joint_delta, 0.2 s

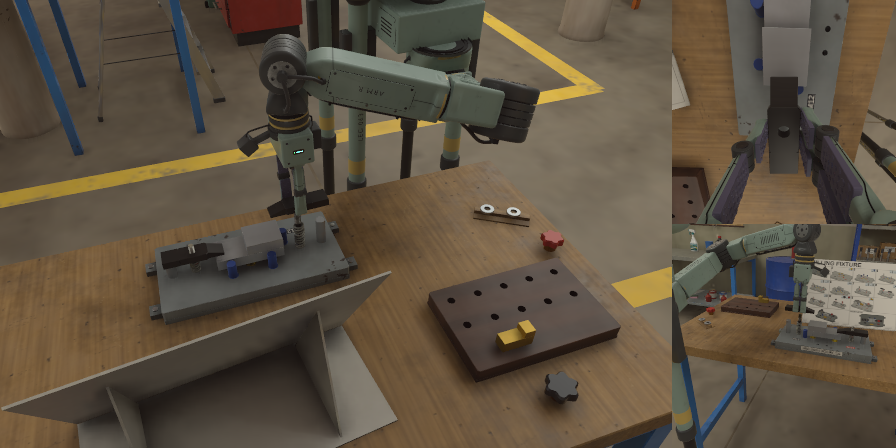R joints 6 109 72 98 68 105 -19, 470 -405 142, 0 1 -100, -100 2 0, 32. Torso joints 560. Base. Camera 1218 -601 731, -72 26 -65, 36 93 -2

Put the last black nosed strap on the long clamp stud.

R500498496504504496511488 B500500500
